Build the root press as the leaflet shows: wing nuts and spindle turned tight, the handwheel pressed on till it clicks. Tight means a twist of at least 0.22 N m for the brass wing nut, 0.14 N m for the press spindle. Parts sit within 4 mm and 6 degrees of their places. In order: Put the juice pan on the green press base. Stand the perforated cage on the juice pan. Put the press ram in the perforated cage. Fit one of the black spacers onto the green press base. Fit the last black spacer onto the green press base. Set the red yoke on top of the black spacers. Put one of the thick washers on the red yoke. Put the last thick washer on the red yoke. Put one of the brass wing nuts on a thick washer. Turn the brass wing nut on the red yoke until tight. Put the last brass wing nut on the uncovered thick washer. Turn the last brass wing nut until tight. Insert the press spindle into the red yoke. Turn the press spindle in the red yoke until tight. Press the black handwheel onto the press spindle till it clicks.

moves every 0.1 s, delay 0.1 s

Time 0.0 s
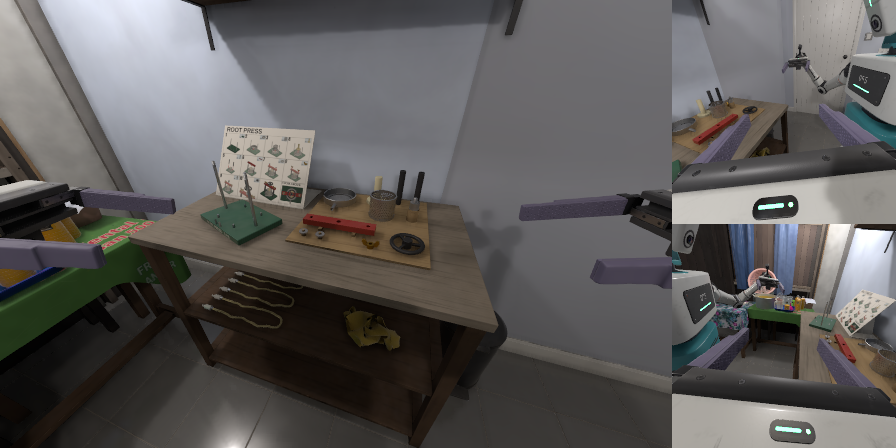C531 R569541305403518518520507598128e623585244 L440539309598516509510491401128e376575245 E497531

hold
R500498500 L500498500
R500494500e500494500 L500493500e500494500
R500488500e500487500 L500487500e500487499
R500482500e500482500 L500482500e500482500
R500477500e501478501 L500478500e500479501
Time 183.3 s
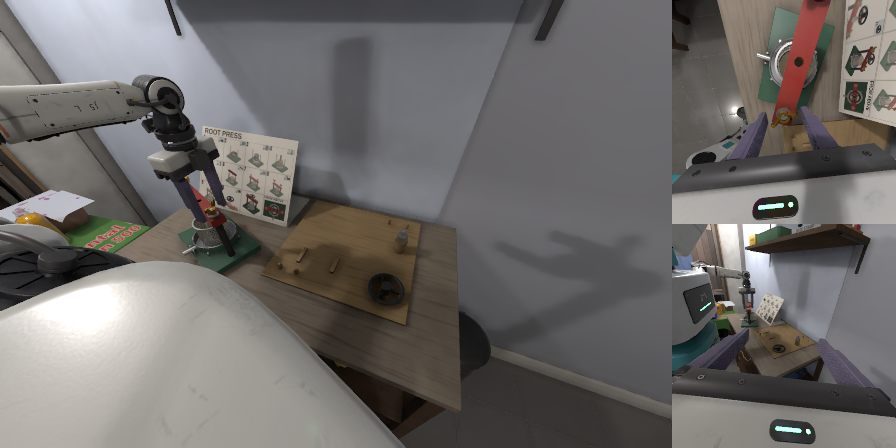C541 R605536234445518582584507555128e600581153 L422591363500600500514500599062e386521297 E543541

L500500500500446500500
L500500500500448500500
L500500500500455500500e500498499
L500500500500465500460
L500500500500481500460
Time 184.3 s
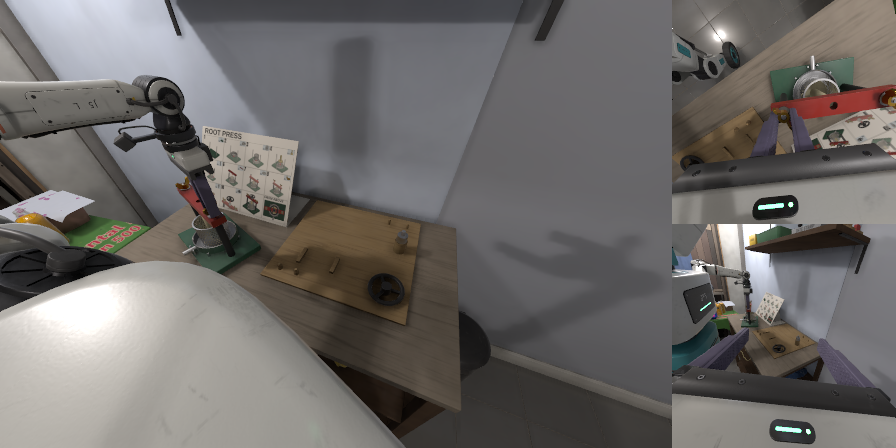C541 R605536234445518582584507555128e600581153 L422592363500600500428500570018e386518297 E543541

hold
hold
L500500500500514500500
L500500500500530500500
L500500500500542500500
L500500500500549500500e498507500
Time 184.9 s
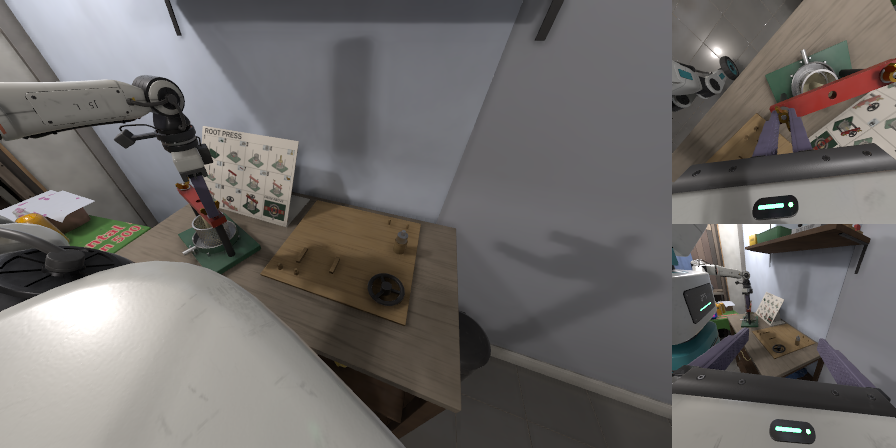C541 R605536234445518582584507555128e600581153 L422592363500600500461500592018e386519297 E543541

L500500501500553500500
L500500501500554500500
L500500501500554500500
L500500501500554500500e499506501
L500500501500554500500
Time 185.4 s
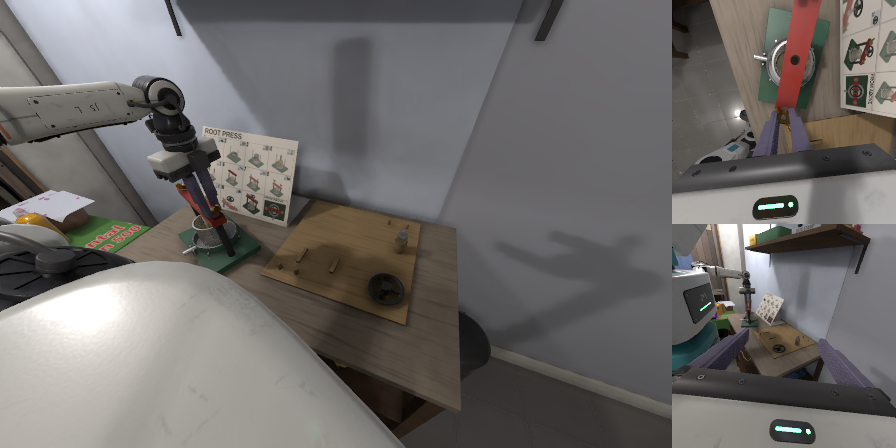C541 R605536234445518582584507555128e600581153 L422592363500600500566500575018e385522297 E543541

L500500501500554500500
L500500501500554500500
L500500501500554500500e499504500
L500500501500554500500
L500500501500555500500
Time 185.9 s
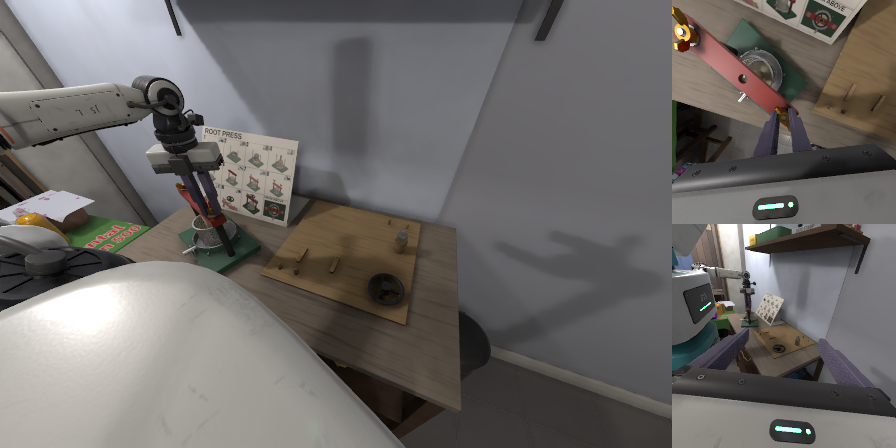C541 R605536234445518582584507555128e600581153 L422592363500600500600500491018e385524297 E543541

L500500501500555500500e499504500
L500500501500554500500
L500500501500554500500
L500500501500554500500e499505500
L500500501500554500500
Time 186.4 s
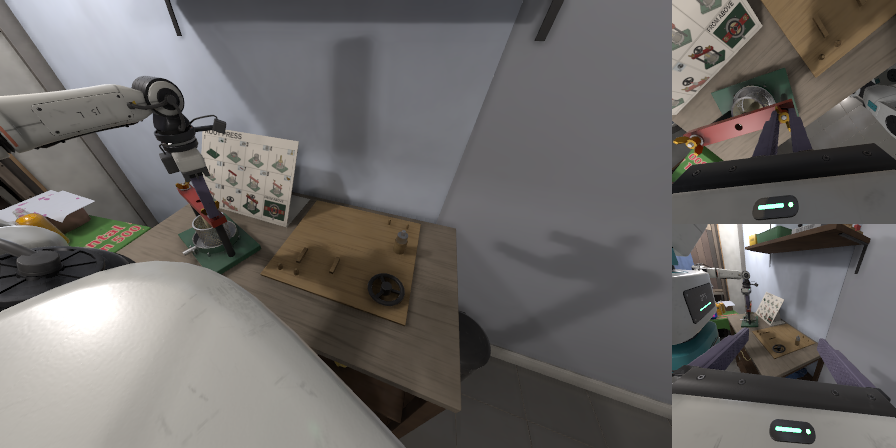C541 R605537234445518582584507555128e600581153 L421592363500600500543500410018e385526297 E543541

L500500501500554500500
L500500501500554500500
L500500501500554500500e500503501
L500500501500554500500
L500500501500554500500
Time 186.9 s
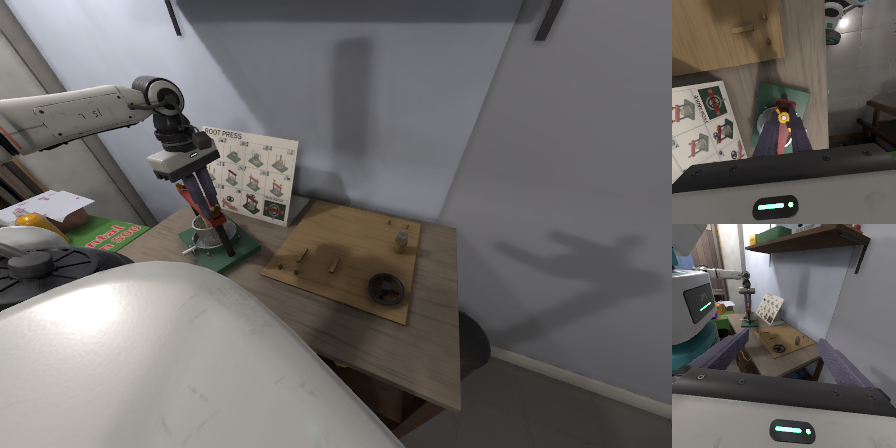C541 R605536234445518582584507555128e600581153 L422592363500600500444500417018e385527297 E543541

L500500500500554500500e499505500
L500500500500554500500
L500500500500554500500
L500500500500553500500
L500500500500545500500
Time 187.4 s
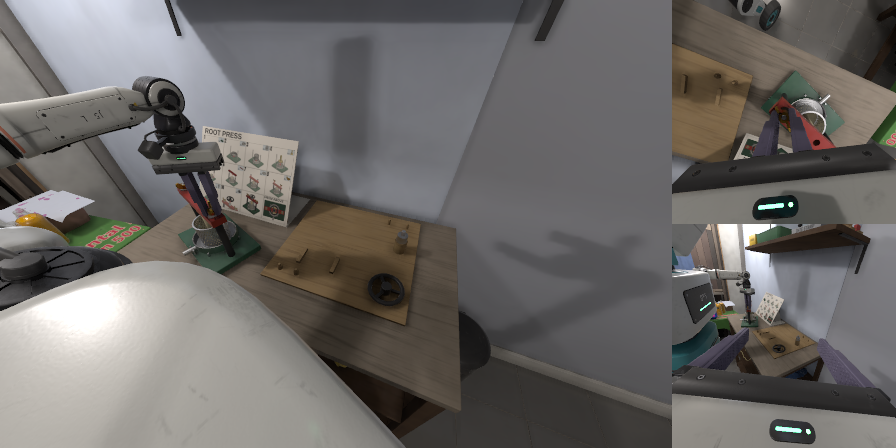C541 R605537234445518582584507555128e600581153 L422592363500600500400500505018e384528297 E543541

L500500500500535500540
L500500500500519500540e500504501
L500500500500505500540
L500500500500500500540
L500500500500500500526
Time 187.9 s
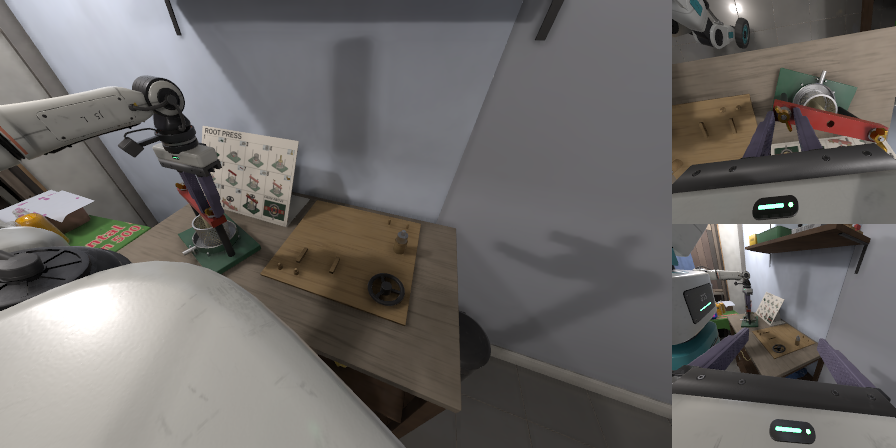C541 R605536234445518582584507555128e600581153 L422592363500600500407500537058e384529298 E543541

hold
hold
hold
hold
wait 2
L500500500500486500500
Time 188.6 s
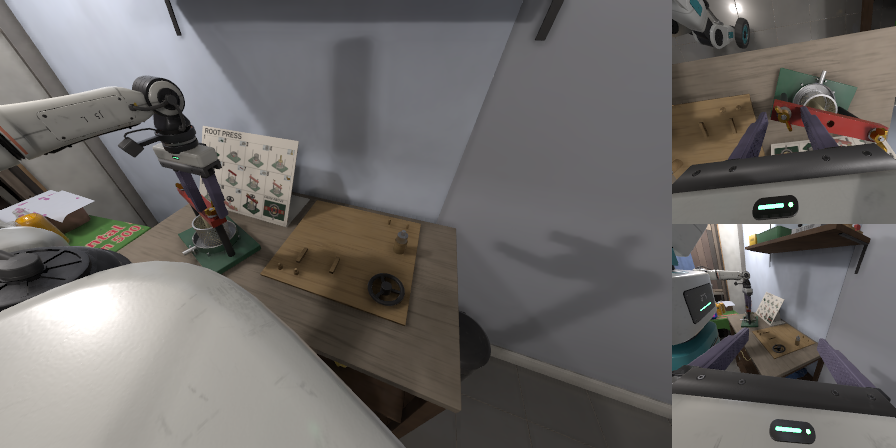C541 R605536234445518582584507555128e600581153 L422592363500600500407500537061e384529298 E543541

L500500500500470500500
L500500500500458500500
L500500500500451500500
L500500500500447500500e500500500
L500500500500446500500
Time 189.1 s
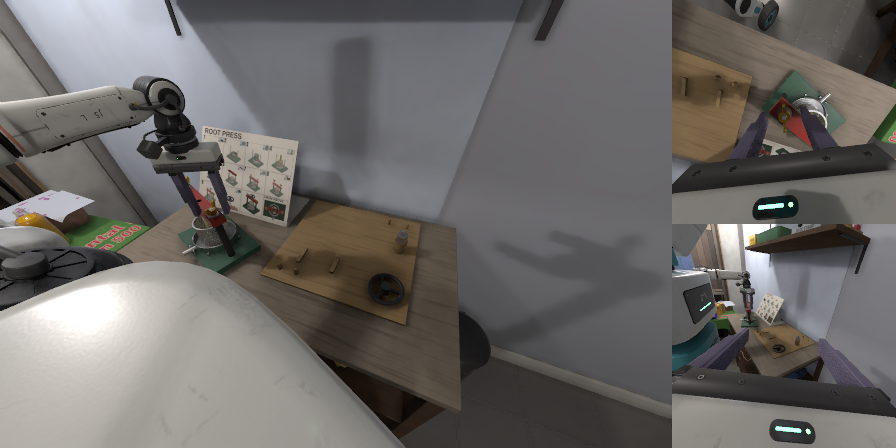C541 R605536234445518582584507555128e600581153 L422592363500600500405500468061e385528298 E543541

L500500500500446500500
L499500500500446500500
L500500500500446500500e499499498
L500500500500446500500
L501500500500446500500
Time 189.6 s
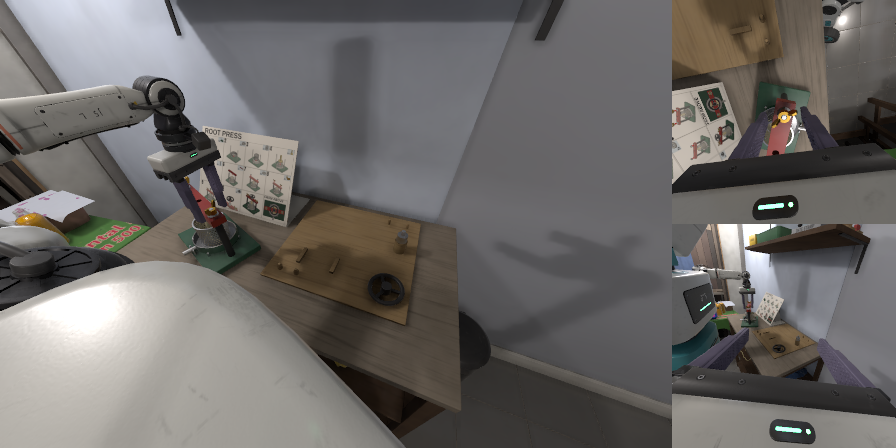C541 R605536234445518582584507555128e600581153 L422592363500600500479500402061e385526298 E543541

L500500500501446500500e500498499
L500500500501446500500
L500500500500446500500
L500500500500446500500e500497499
L500500500500446500500
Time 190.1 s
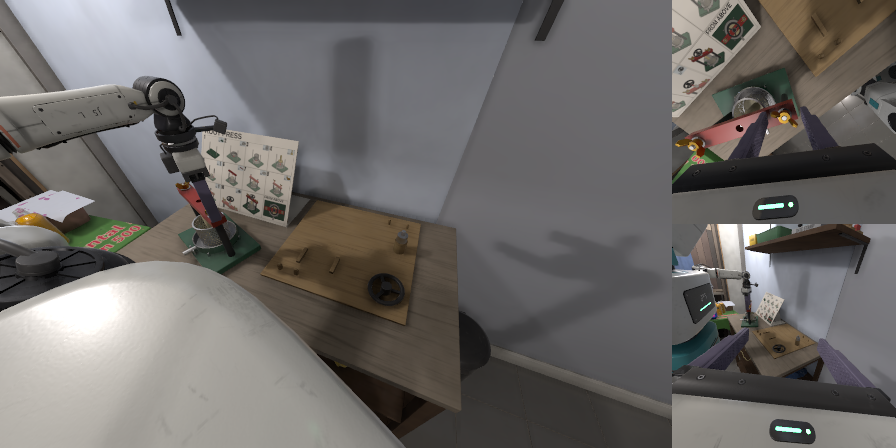C541 R605536234445518582584507555128e600581153 L422592363500600500574500433061e385525297 E543541

L500500500500446500500
L500500500500446500500e500498499
L500500500500446500500
L500500500500446500500
L500500500501446500500e500498499
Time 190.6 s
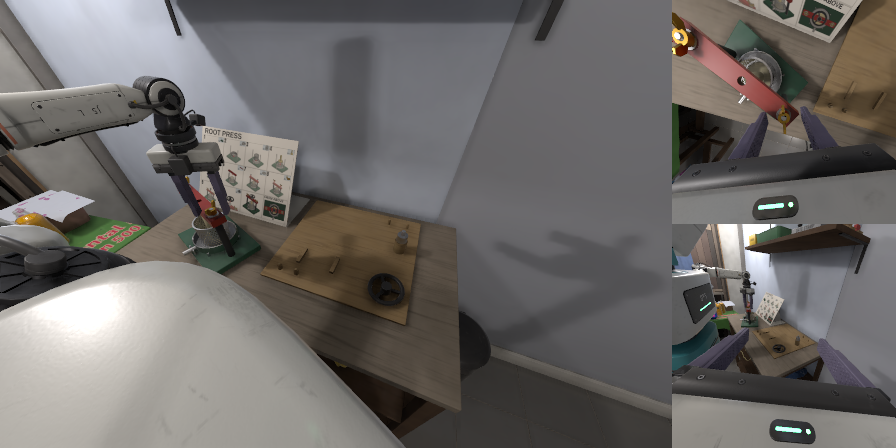C541 R605536234445518582584507555128e600581153 L422592363500600500596500529061e385523297 E543541

L500499500501446500500
L500500500500446500500
L500500500499446500500
L500500500500446500500e501498501
L500500500500446500500
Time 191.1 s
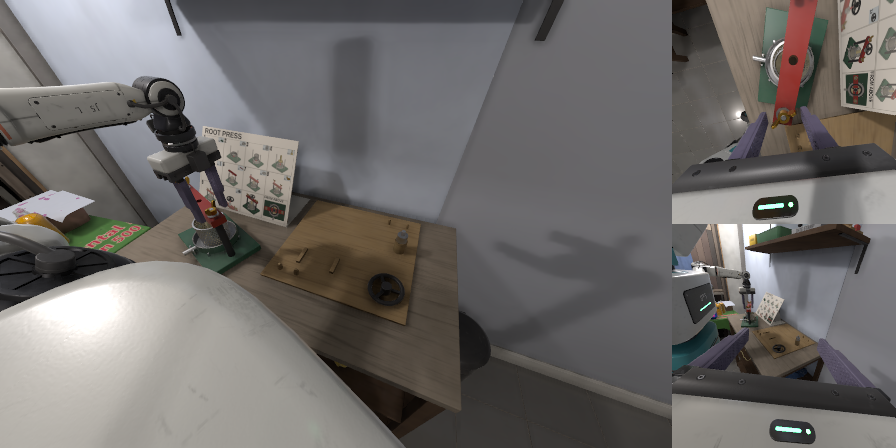C541 R605536234445518582584507555128e600581153 L422592363500600500523500597061e386521297 E543541

L500500500500446500500
L500500500500448500500
L500500500500455500500e500498499
L500500500500466500460
L500500500500482500460
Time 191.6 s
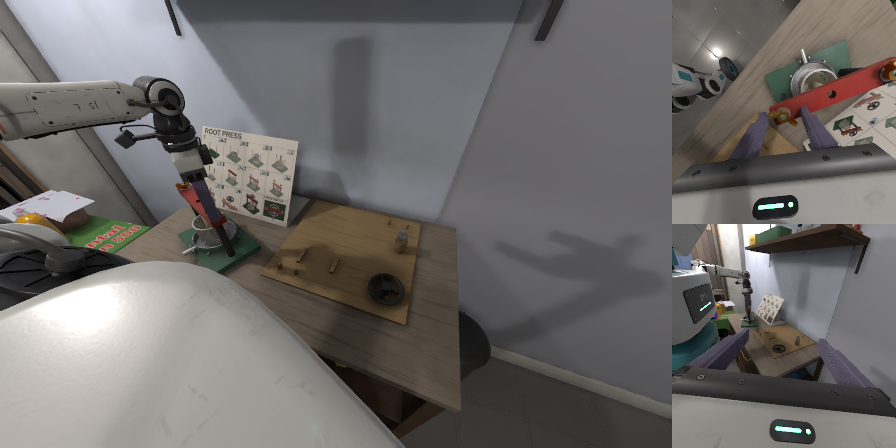C541 R605536234445518582584507555128e600581153 L422592363500600500432500573061e386519297 E543541

L500500500500494500460
L500500500500500500460
L500500500500501500462
hold
hold
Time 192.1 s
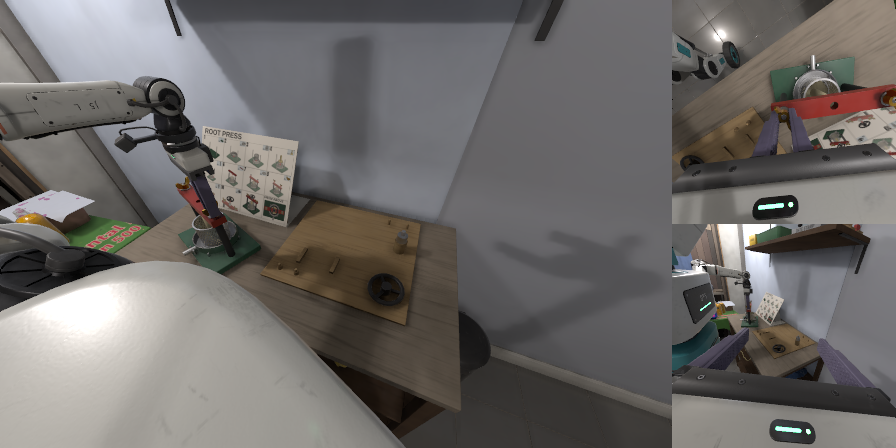C541 R605537234445518582584507555128e600581153 L422592363500600500428500570018e386519297 E543541

hold
hold
L499500500500514500500
L499500500500529500500
L499500500500541500500
L499500500500550500500e498507500
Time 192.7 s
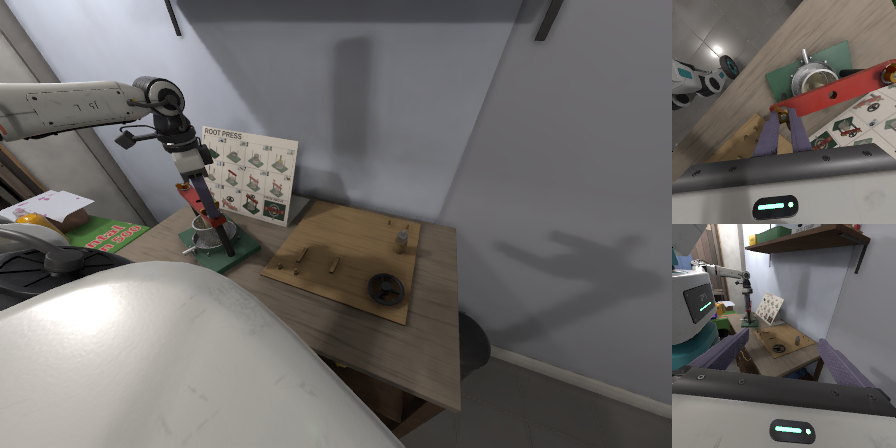C541 R605537234445518582584507555128e600581153 L422592363500600500469500595018e386519297 E543541

L499500500500554500500
L499500500500554500500
L499500501500554500500
L499500501500555500500e499506501
L499500501501555500500
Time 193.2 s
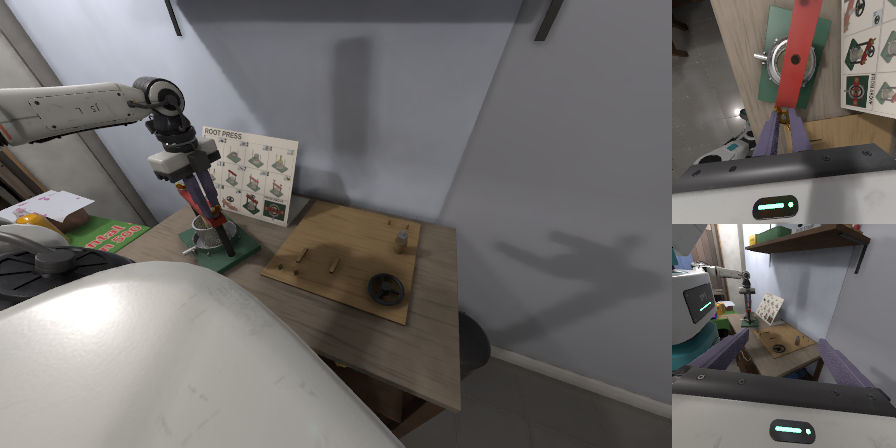C541 R605537234445518582584507555128e600581153 L422592362500600500566500575018e385522297 E543541

L499500501501554500500
L499500501501554500500
L499500502501555500500e499505500
L500500502501555500500
L500500502501555500500
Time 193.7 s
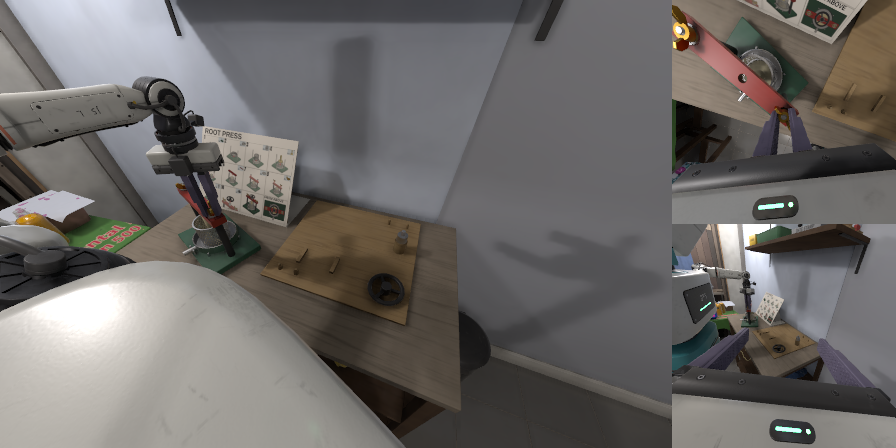C541 R605536234445518582584507555128e600581153 L422592362500600500598500481018e385524297 E543541

L500500502500555500500
L500500502500554500500e499506501
L500500502501554499500
L501500502500555499500
L501500501500555500500
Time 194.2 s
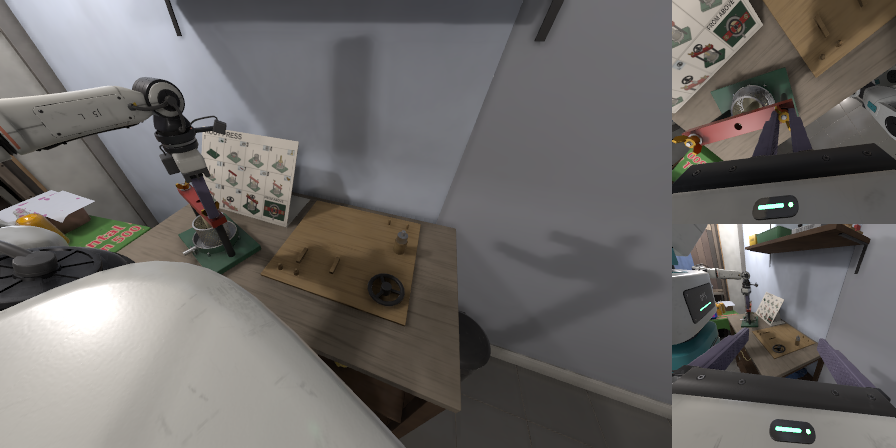C541 R605537234445518582584507555128e600581153 L421592363500600500544500410018e385526297 E543541

L501500501500555500500e499506500
L501500501500554500500
L501500501500554500500
L501500501500554500500
L501500500500554500500
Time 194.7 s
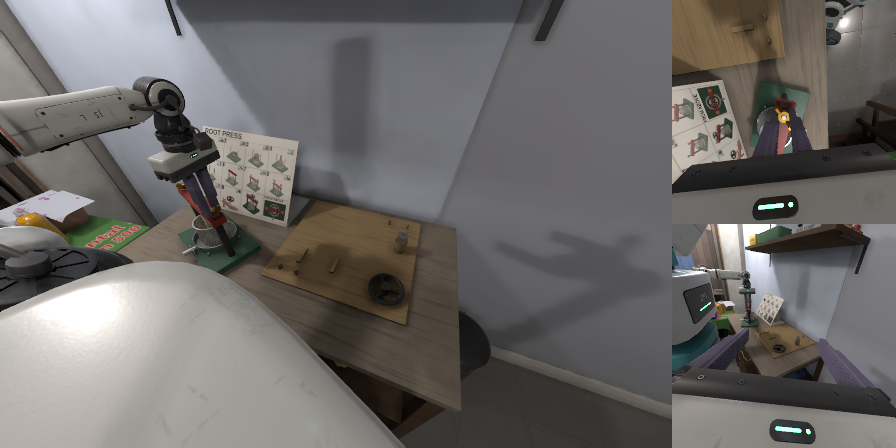C541 R605536234445518582584507555128e600581153 L421592363500600500445500417018e385527297 E543541

L501500500500555500500e499503499
L501500500500555500500
L501500500500554500500
L500500500500552500500e500503501
L500500500500545500500
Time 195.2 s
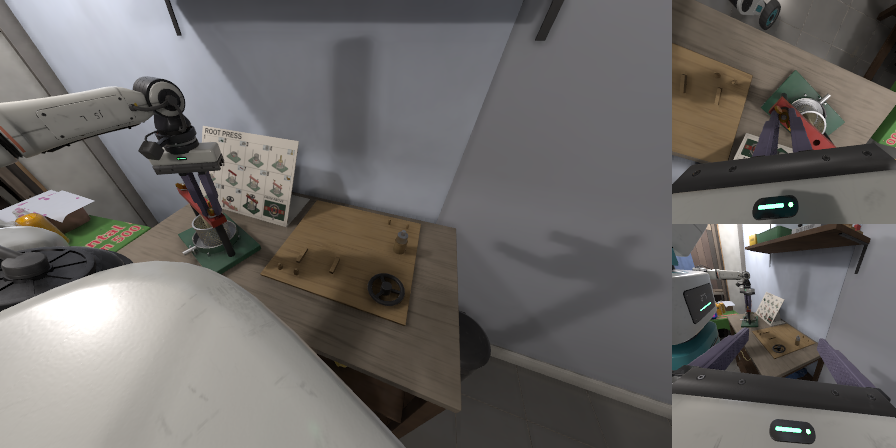C541 R605536234445518582584507555128e600581153 L422592363500600500400500504018e384528297 E543541

L500500500500535500540
L500500500500519500540
L500500500500505500540
L500500500500500500539
hold
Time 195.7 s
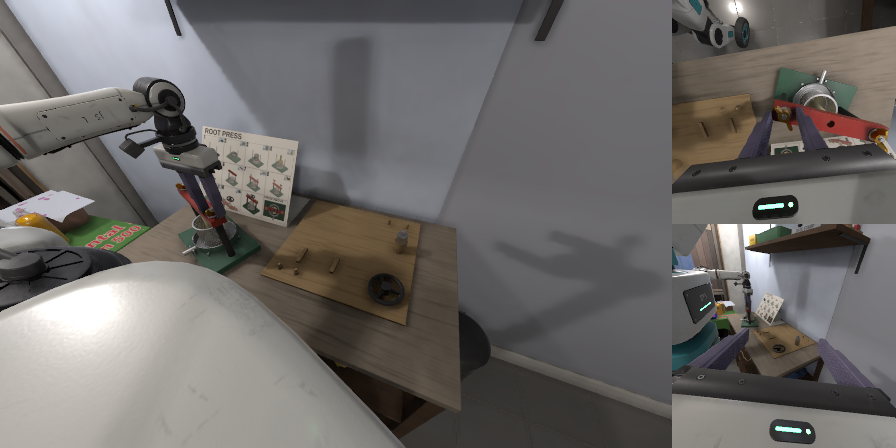C541 R605536234445518582584507555128e600581153 L422592363500600500407500536061e384528297 E543541

hold
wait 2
L500500500500486500500
L500500500500471500500
L500500500500459500500e500501500
L500500500500450500500
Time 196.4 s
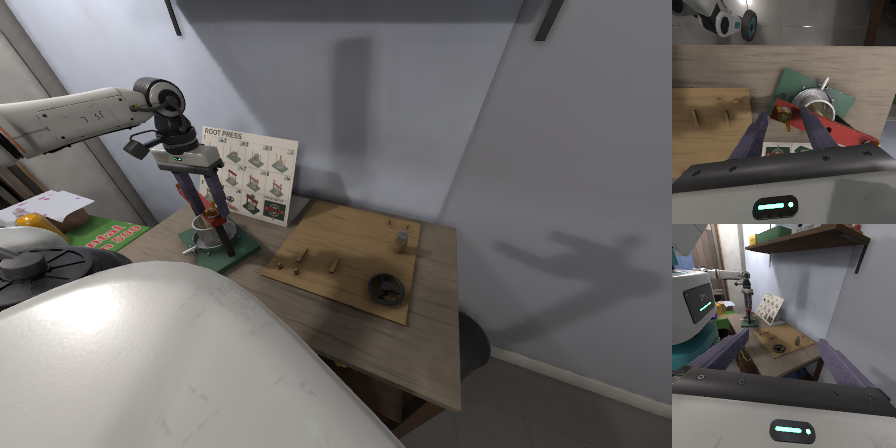C541 R605536234445518582584507555128e600581153 L422592363500600500400500507061e384528297 E543541

L500500500500446500500
L499500500500446500500
L500500500500446499500e500500500
L500500500500446499500
L500500500500446500500
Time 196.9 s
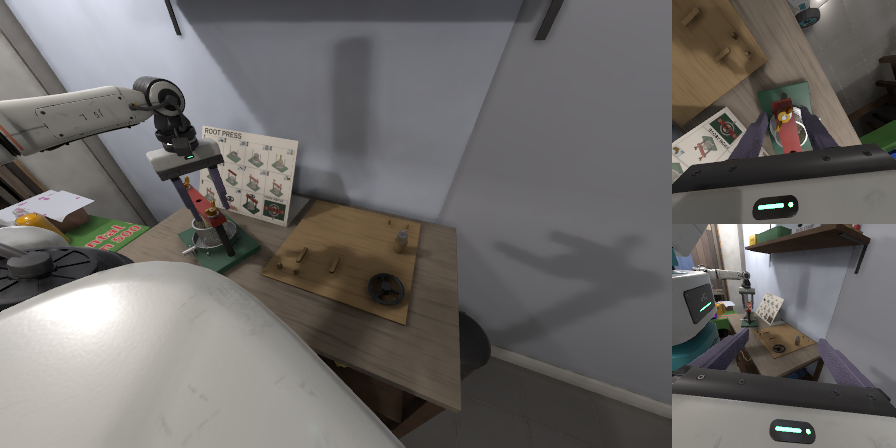C541 R605536234445518582584507555128e600581153 L422592363500600500451500413061e385527297 E543541

L500500500500446500500
L501500500500446500500e500500500
L500500500500446500500
L500500500500446500500
L500500500500446500500
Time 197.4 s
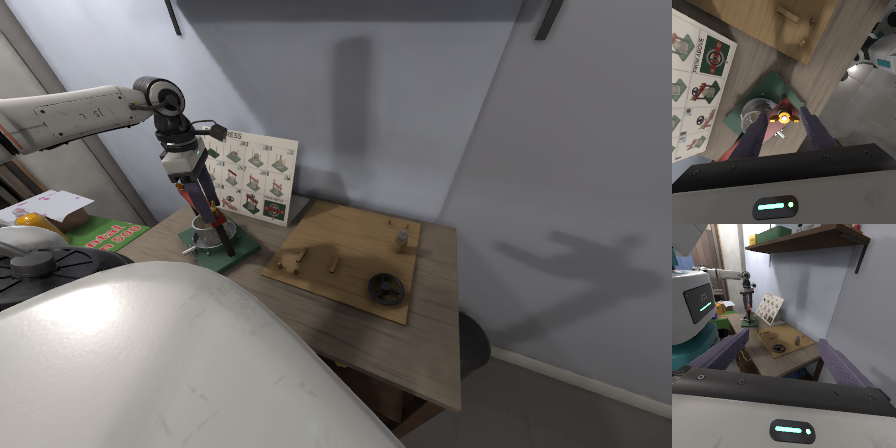C541 R605536234445518582584507555128e600581153 L422592363500600500541500409061e385525297 E543541

L500500500500446500500e500499500
L500500500500446500500
L500500500500446500500
L500500500500446500500
L500500500500446500500e500498499
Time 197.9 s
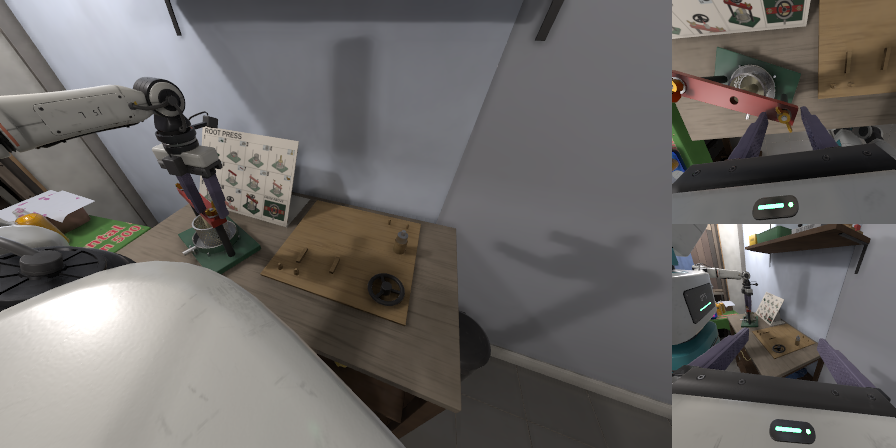C541 R605536234445518582584507555128e600581153 L422592363500600500599500489061e385523297 E543541

L500500500500446500500
L500500500500446500500
L500500500500447501500e500497499
L500500500500447501500
L500500500500446500500
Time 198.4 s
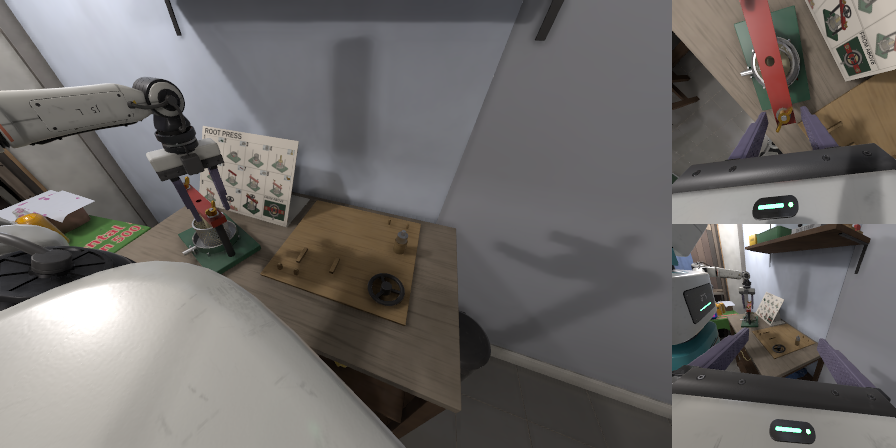C541 R605536234445518582584507555128e600581153 L422592363500600500561500579061e386522297 E543541

L500500500500446500500e500498499
L500500500500446500500
L500500500500446500500
L500500500500447500500
L500500500500455500500e500498499
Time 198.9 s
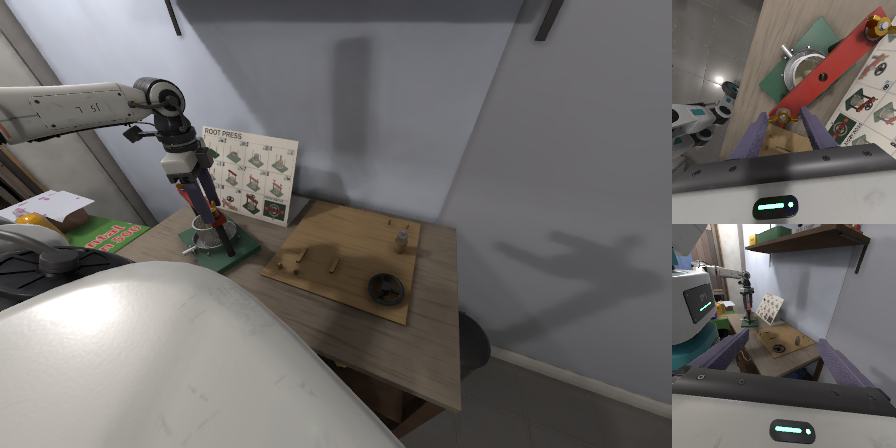C541 R605536234445518582584507555128e600581153 L422592363500600500454500589061e386519297 E543541

L500500500500466500460
L500500500500482500460
L500500500500495500460
hold
L500500500500500500460
